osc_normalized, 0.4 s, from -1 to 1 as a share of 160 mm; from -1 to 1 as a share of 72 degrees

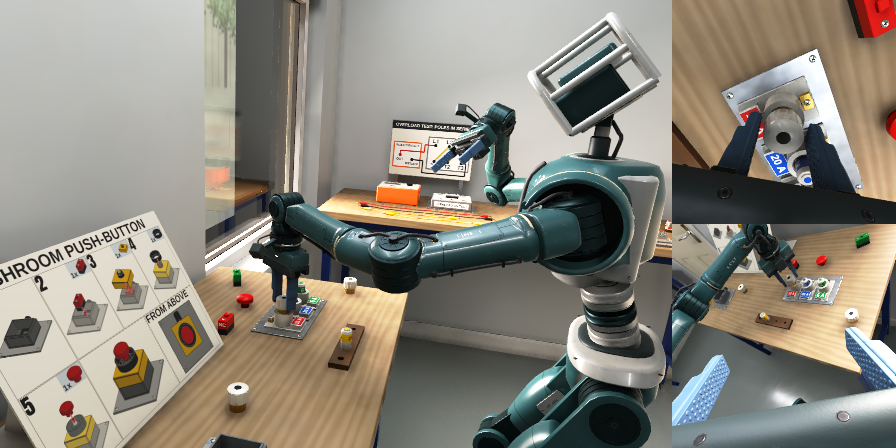R 350 -88 357, 39 73 -56, 71 -63 -32, 110. L 585 288 64, 0 0 -100, 92 -39 0, 42. Base. Camera 49 1149 506, 43 -87 -25, -89 -45 6

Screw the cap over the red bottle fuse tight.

[0.000, 0.000, 0.000, 0.000, 0.000, 0.000, -1.00, 0.000, 0.003, 0.002, -0.001, -0.001, 0.265, 0.54, 0.000, 0.000, 0.000]
